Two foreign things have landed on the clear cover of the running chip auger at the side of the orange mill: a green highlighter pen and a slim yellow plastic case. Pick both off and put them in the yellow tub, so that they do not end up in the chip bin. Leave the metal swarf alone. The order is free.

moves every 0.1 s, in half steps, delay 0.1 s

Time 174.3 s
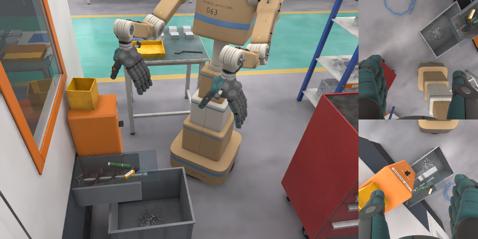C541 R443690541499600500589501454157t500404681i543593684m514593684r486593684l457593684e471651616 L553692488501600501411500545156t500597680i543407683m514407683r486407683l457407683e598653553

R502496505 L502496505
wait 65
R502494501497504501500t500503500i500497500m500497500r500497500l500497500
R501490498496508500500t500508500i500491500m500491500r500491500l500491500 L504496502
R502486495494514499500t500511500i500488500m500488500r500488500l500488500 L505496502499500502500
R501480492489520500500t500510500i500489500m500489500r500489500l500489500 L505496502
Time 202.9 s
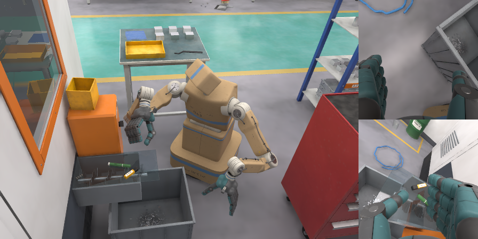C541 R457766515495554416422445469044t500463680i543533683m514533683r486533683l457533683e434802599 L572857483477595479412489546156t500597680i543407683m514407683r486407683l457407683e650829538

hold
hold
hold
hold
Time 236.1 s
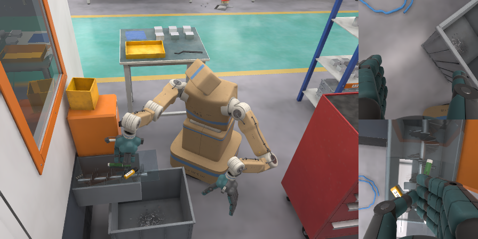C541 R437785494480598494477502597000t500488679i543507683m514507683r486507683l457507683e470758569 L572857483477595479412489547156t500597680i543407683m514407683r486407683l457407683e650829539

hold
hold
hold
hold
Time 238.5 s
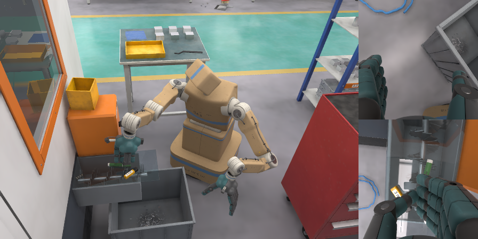C541 R437785494480598494477502597000t500488680i543507683m514507683r486507683l457507683e470758569 L572857483477595479412489546156t500597680i543407683m514407683r486407683l457407683e650829539

Rt500499500i500502500m500502500r500502500l500502500
R500500509499502497500t500490501i500512501m500512501r500512501l500512501
R500500511500502496500t500484501i500521501m500519501r500519501l500521501
R500498511498504495500t500477500i500525500m500523500r500523500l500525500
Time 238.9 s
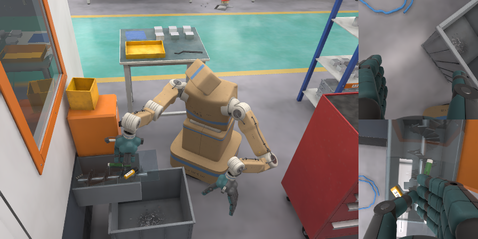C541 R437785494481598494477502597000t500486680i543509683m514509683r486509683l457509683e470758569 L572857483477595479412489547156t500597680i543407683m514407683r486407683l457407683e650829539

R501496512497506492500t500480500m500518499r500518499
R501498513497506492500i500512499m500512499r500512499l500512499
R501500513497506492500t500491500
R501502513498506490500
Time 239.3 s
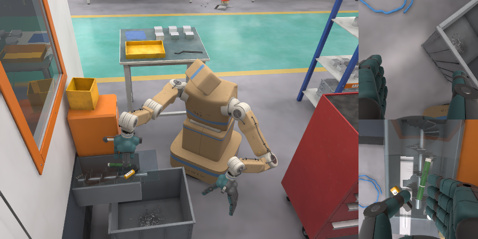C541 R437785495486599493481504598041t500466681i543533684m514533684r486533684l457533684e469757570 L572857483477595479412489547156t500597680i543407683m514407683r486407683l457407683e650829539

R501500513498508490500
R500498515498508490500
R501498513498506490500
R501498513499506493500
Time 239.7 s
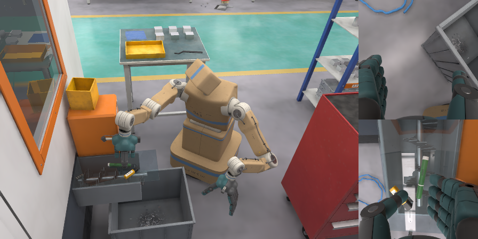C541 R436785496493599492488507599048t500462681i543535683m514535683r486535683l457535683e466756572 L572857483477595479412489547156t500597680i543407683m514407683r486407683l457407683e650829539

R501498513499506493500
R501500512499504493500
R501500512498502495500
R503500512499502497500
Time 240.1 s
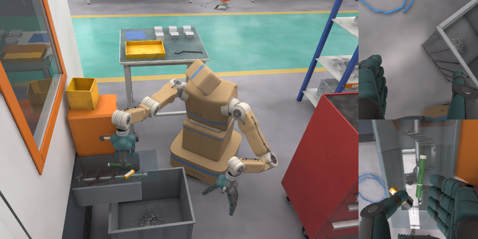C541 R436785496498600492491508599048t500462681i543535683m514535683r486535683l457535683e465754572 L572857483477595479412489547156t500597680i543407683m514407683r486407683l457407683e650829539

hold
hold
hold
hold
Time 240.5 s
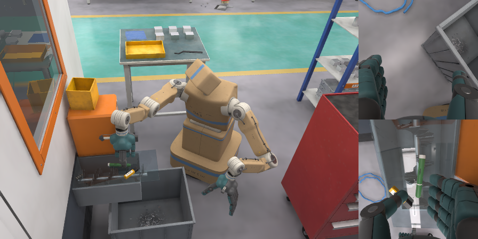C541 R436785497499600491492508599048t500462681i543535683m514535683r486535683l457535683e465754573 L572857483477595479412489546156t500597680i543407683m514407683r486407683l457407683e650829539

hold
hold
hold
hold
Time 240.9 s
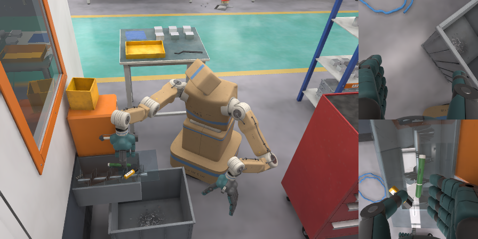C541 R436785497499600491492508599048t500462681i543535683m514535683r486535683l457535683e465754573 L572857483477595479412489547156t500597680i543407683m514407683r486407683l457407683e650829539

hold
hold
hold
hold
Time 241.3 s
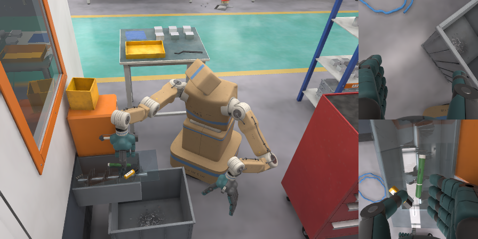C541 R436785497499600491492508599048t500462681i543535683m514535683r486535683l457535683e465754573 L572857483477595479412489547156t500597680i543407683m514407683r486407683l457407683e650829539

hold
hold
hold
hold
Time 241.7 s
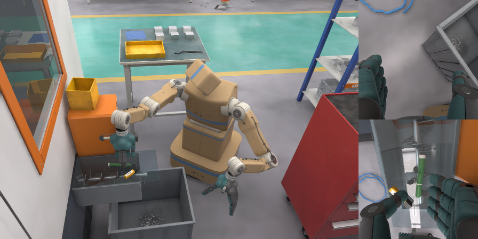C541 R436785497499600491492508599048t500462681i543535683m514535683r486535683l457535683e465754573 L572857483477595479412489547156t500597680i543407683m514407683r486407683l457407683e650829539

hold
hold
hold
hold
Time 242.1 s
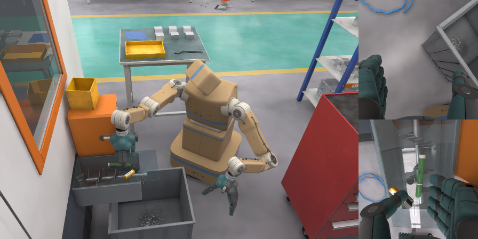C541 R436785497499600491492508599048t500462681i543535683m514535683r486535683l457535683e465754573 L572857483477595479412489547156t500597680i543407683m514407683r486407683l457407683e650829539

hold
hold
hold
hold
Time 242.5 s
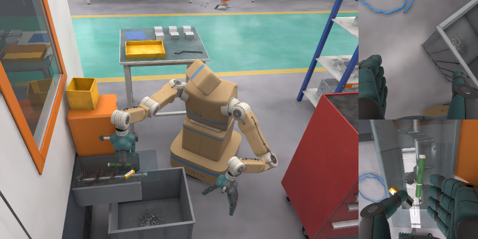C541 R436785497499600491492508599048t500462681i543535683m514535683r486535683l457535683e465754573 L572857483477595479412489547156t500597680i543407683m514407683r486407683l457407683e650829539

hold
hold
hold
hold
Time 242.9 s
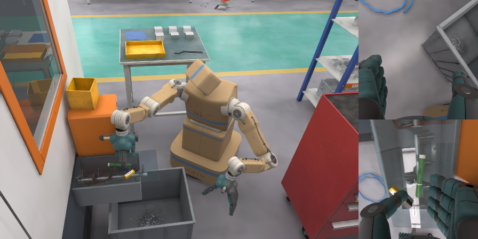C541 R436785497499600491492508599048t500462681i543535683m514535683r486535683l457535683e465754573 L572857483477595479412489547156t500597680i543407683m514407683r486407683l457407683e650829539

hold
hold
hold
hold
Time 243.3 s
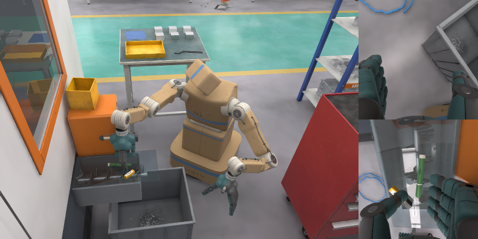C541 R436785497499600491492508599048t500462681i543535683m514535683r486535683l457535683e465754573 L572857483477595479412489547156t500597680i543407683m514407683r486407683l457407683e650829539

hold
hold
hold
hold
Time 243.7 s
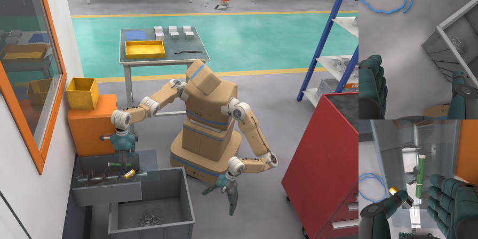C541 R436785497499600491492508599048t500462681i543535683m514535683r486535683l457535683e465754573 L572857483477595479412489547156t500597680i543407683m514407683r486407683l457407683e650829539

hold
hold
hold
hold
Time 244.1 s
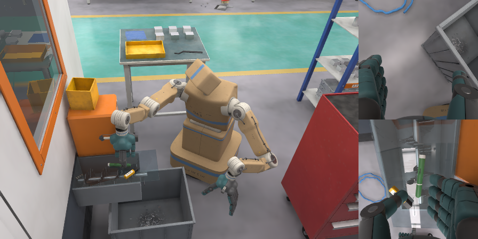C541 R436785497499600491492508599048t500462681i543535683m514535683r486535683l457535683e465754573 L572857483477595479412489547156t500597680i543407683m514407683r486407683l457407683e650829539

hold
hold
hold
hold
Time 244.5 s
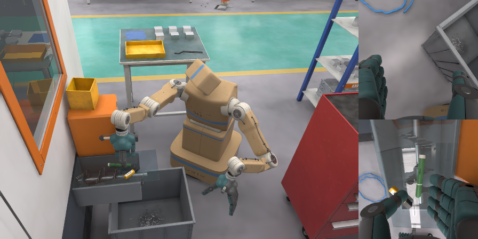C541 R436785497499600491492508599048t500462681i543535683m514535683r486535683l457535683e465754573 L572857483477595479412489547156t500597680i543407683m514407683r486407683l457407683e650829539

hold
R502500510
R502504510500500500500
R501508512502500501500
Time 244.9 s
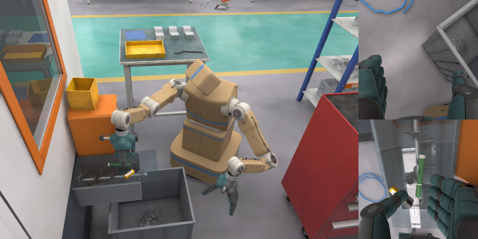C541 R436785497499600491492508599048t500462681i543535683m514535683r486535683l457535683e465754573 L572857483477595479412489547156t500597680i543407683m514407683r486407683l457407683e650829539

R503510512
R503510512502500501500
R503510512504500500500
R504508515
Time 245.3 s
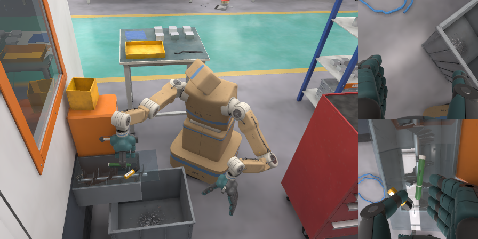C541 R436787497498600492492508599048t500462681i543535683m514535683r486535683l457535683e464757572 L572857483477595479412489547156t500597680i543407683m514407683r486407683l457407683e650829539

R504508511502500501500
R501512512504500502500
R503508512
R503508512502500501500
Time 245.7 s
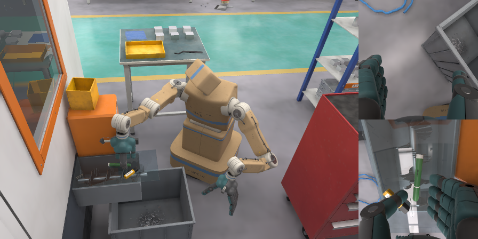C541 R436790498498600496492503600048t500462681i543535683m514535683r486535683l457535683e465757572 L572857483477595479412489547156t500597680i543407683m514407683r486407683l457407683e650829539

R504512515504500500500
R505508513503498499500
R503508512
R502508510500500500500
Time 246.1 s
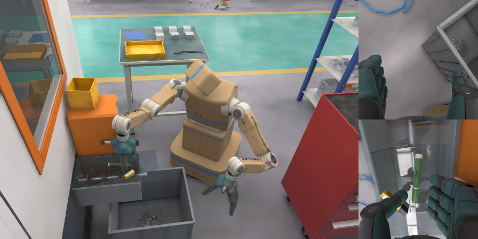C541 R436792498498600499491501600048t500462681i543535683m514535683r486535683l457535683e466757572 L572857483477595479412489547156t500597680i543407683m514407683r486407683l457407683e650829539

R502508510
R502506510
R502504510500500500500
R502500510
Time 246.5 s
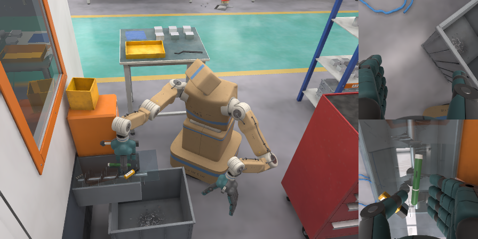C541 R436793498498600499492501600048t500462681i543535683m514535683r486535683l457535683e465758571 L572857483477595479412489547156t500597680i543407683m514407683r486407683l457407683e650829539

R503498508
hold
hold
hold
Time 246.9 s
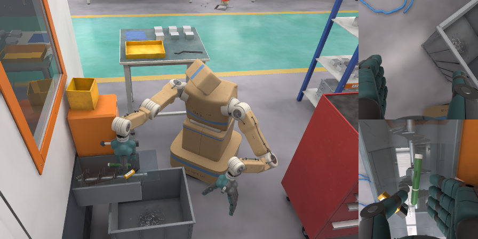C541 R436793498498600499492501600048t500461681i543535683m514535683r486535683l457535683e466757571 L572857483477595479412489546156t500597680i543407683m514407683r486407683l457407683e650829539

hold
R502508510
R502516510 L501496503
hold
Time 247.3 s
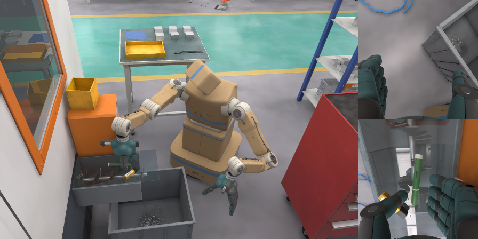C541 R436794498498600499491501600048t500461681i543535683m514535683r486535683l457535683e465758571 L572857483477595479412489547156t500597680i543407683m514407683r486407683l457407683e650829539

hold
R502514505l500501501
hold
Rl500502501
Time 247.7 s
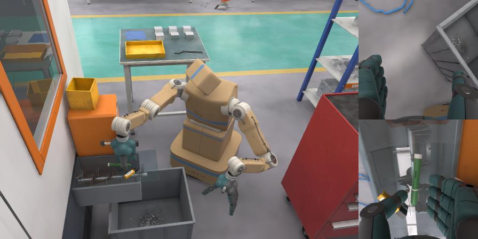C541 R436794498498600499492501600048t500461680i543534683m514534683r486534683l457534683e465758571 L573857484477595479412489547156t500597680i543407683m514407683r486407683l457407683e650830539

Rt500501500
hold
hold
hold
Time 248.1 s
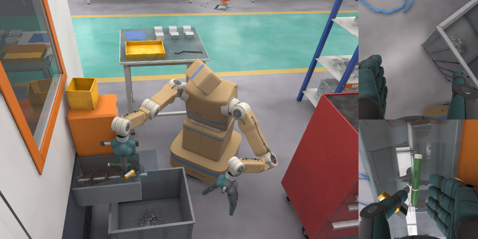C541 R436794498499600499492501600048t500461680i543535683m514535683r486535683l457535683e465758571 L573857484477595479412489546156t500597680i543407683m514407683r486407683l457407683e650830539

Rl500502502
hold
Rl500503502
hold
